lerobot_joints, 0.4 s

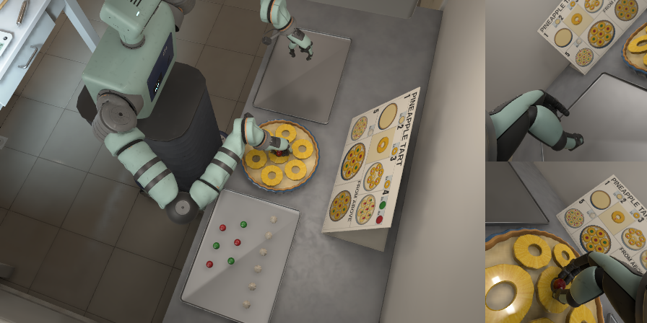R joints 67 47 -61 114 65 -91 91, 522 -79 43, 0 0 -100, 97 25 0, 17, tips 13 25 105, 21 54 105, 6 54 105. L joints 95 85 -86 128 78 -72 96, 503 243 135, 0 0 -100, -100 0 0, 24, tips 13 -14 105, 13 -65 106, 5 -37 62. Torso joints 179. Base. Camera 694 -605 1293, -20 34 -92, 94 32 -9
{"right_j1.pos": 67.4, "right_j2.pos": 47.2, "right_j3.pos": -60.6, "right_j4.pos": 113.6, "right_j5.pos": 64.7, "right_j6.pos": -91.1, "right_j7.pos": 91.4, "right_grip.pos": 21, "right_thumb_x.pos": 12.8, "right_thumb_y.pos": 24.7, "right_thumb_z.pos": 104.6, "right_index_x.pos": 20.5, "right_index_y.pos": 54.3, "right_index_z.pos": 105.4, "right_middle_x.pos": 5.7, "right_middle_y.pos": 53.8, "right_middle_z.pos": 105.3, "left_j1.pos": 94.7, "left_j2.pos": 85.4, "left_j3.pos": -85.6, "left_j4.pos": 128.0, "left_j5.pos": 77.6, "left_j6.pos": -72.2, "left_j7.pos": 96.3, "left_grip.pos": 29, "left_thumb_x.pos": 12.8, "left_thumb_y.pos": -14.3, "left_thumb_z.pos": 104.7, "left_index_x.pos": 13.0, "left_index_y.pos": -64.5, "left_index_z.pos": 105.5, "left_middle_x.pos": 5.0, "left_middle_y.pos": -36.7, "left_middle_z.pos": 62.2, "t1.pos": 178.9, "forward.pos": 0.0, "left.pos": 0.0, "turn_left.pos": 0.0}

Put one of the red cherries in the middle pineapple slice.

{"right_j1.pos": 68.8, "right_j2.pos": 48.3, "right_j3.pos": -59.7, "right_j4.pos": 115.1, "right_j5.pos": 67.6, "right_j6.pos": -92.9, "right_j7.pos": 92.2, "right_grip.pos": 40, "right_thumb_x.pos": 12.7, "right_thumb_y.pos": 15.8, "right_thumb_z.pos": 104.5, "right_index_x.pos": 20.5, "right_index_y.pos": 63.1, "right_index_z.pos": 105.4, "right_middle_x.pos": 5.7, "right_middle_y.pos": 62.6, "right_middle_z.pos": 105.3, "left_j1.pos": 94.7, "left_j2.pos": 85.5, "left_j3.pos": -85.5, "left_j4.pos": 128.1, "left_j5.pos": 77.7, "left_j6.pos": -72.2, "left_j7.pos": 96.3, "left_grip.pos": 29, "left_thumb_x.pos": 13.3, "left_thumb_y.pos": -14.2, "left_thumb_z.pos": 104.7, "left_index_x.pos": 13.0, "left_index_y.pos": -65.2, "left_index_z.pos": 105.5, "left_middle_x.pos": 5.2, "left_middle_y.pos": -36.3, "left_middle_z.pos": 61.8, "t1.pos": 178.8, "forward.pos": -0.2, "left.pos": 0.0, "turn_left.pos": 0.0}
